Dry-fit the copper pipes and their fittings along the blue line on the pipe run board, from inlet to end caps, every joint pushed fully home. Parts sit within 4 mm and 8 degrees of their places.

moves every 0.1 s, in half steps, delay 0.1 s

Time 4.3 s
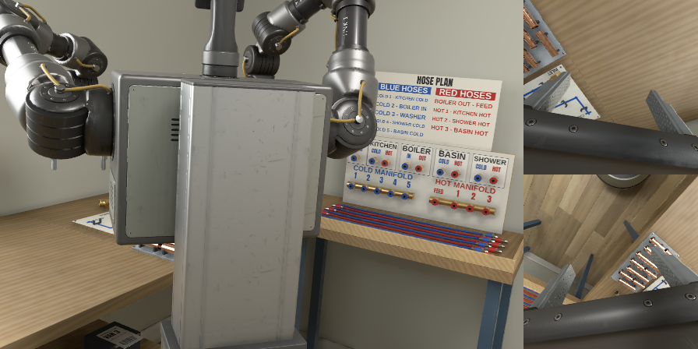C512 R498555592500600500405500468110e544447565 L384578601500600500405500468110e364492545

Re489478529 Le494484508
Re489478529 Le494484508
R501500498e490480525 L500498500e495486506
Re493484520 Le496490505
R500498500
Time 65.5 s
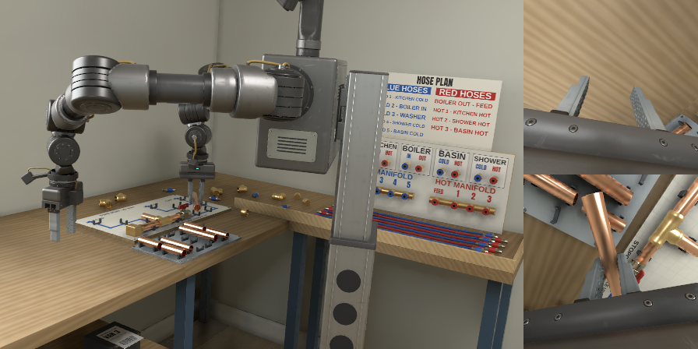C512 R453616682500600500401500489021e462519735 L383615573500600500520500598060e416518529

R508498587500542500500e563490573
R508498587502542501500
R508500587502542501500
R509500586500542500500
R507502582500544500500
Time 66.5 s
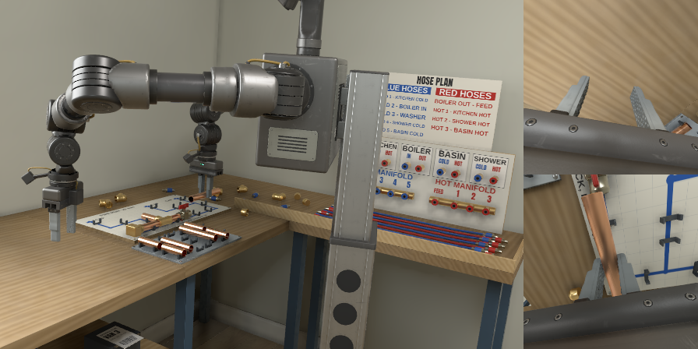C512 R457622717500600500415500553021e489522758 L383615573500600500520500598060e416518529

R500518500
R500506500500500500500
hold
hold
R500512497
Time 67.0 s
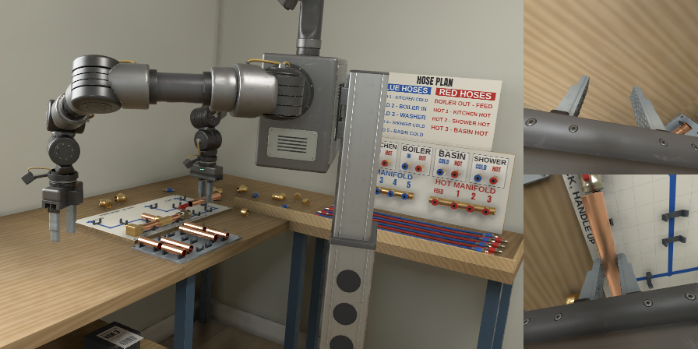C512 R457625717500600500415500553021e489524758 L383615573500600500520500598060e416518529

R500526497
R500534500
R500532500
R500524500
R500516497
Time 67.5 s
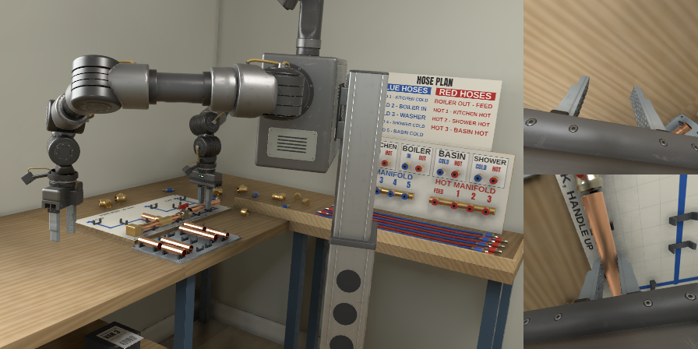C512 R457632717500600500415500553021e488528757 L383615573500600500520500598060e416518529

R496506495
R495502489
R492498487
R492500487
R492500487
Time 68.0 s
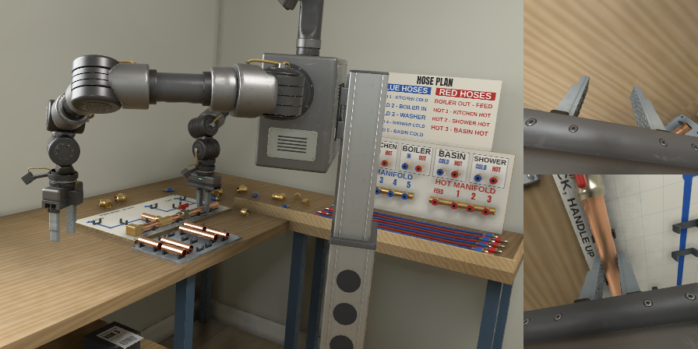C512 R456633714500600500415500553021e486529755 L383615573500600500520500598060e416518529

R492500487
R494498488
R496498492
R498498496
hold
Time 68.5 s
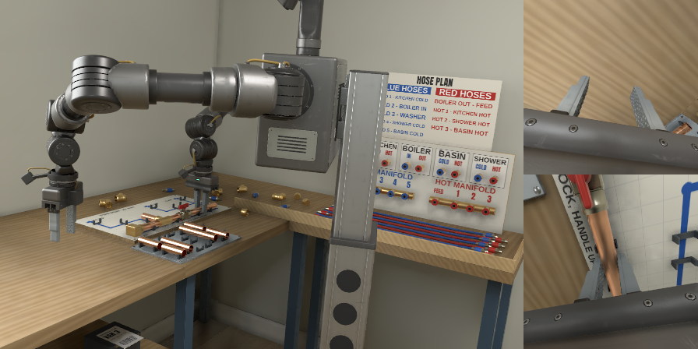C512 R454633712500600500415500553021e484530754 L383615573500600500520500598060e416518529

hold
R500500497500500500510
hold
hold
hold
R502494501
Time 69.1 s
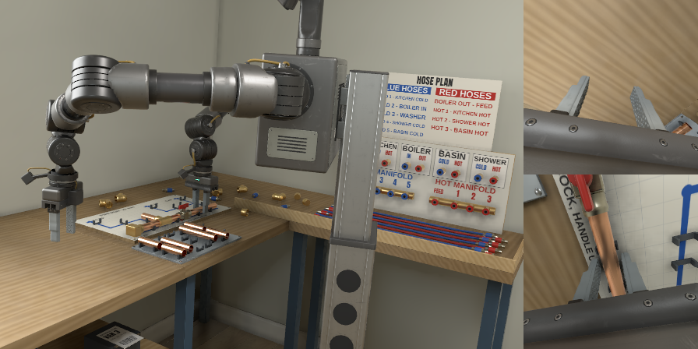C512 R454633712500600500415500553031e483530753 L383615573500600500520500598060e416518529

R502484501
R500470503
R500462503
R503464512500504500526
R509478529500508500500
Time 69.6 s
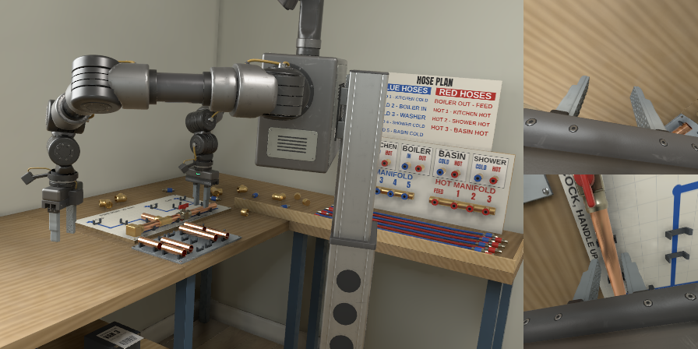C512 R454626713500600500416500553031e485525755 L383615573500600500520500598060e416518529

R518492553498514499500
R528498577500516500500
R534500596500516500500
R537500606500516500500
R536500610500516500500
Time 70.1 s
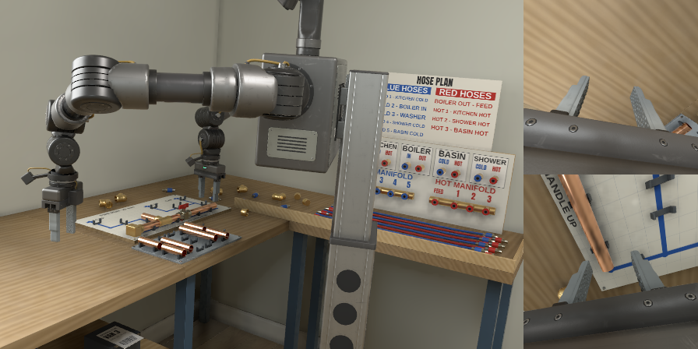C512 R461625732500600500423500564057e502524764 L383615573500600500520500598060e416518529

R536498610500518500500
R538500611500518500500
R538500611500518500500e570490519
R538500611500516500500e561490515
R538498611502516501500e553492512
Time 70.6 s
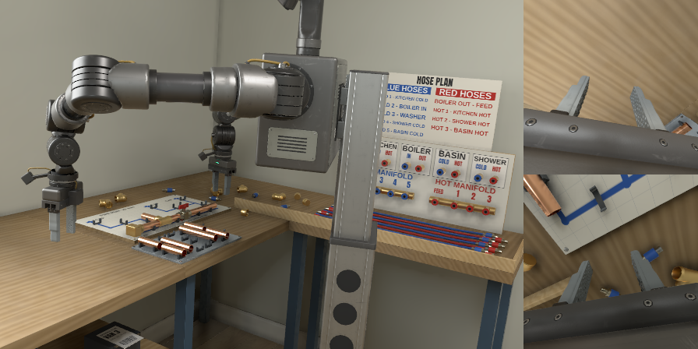C512 R471625759500600499433501574057e520522769 L383615573500600500520500598060e416518529

R539500610502516501500
R538498611501516498500
R537500609501516498500
R535500609500516500500
R536500610502518501500
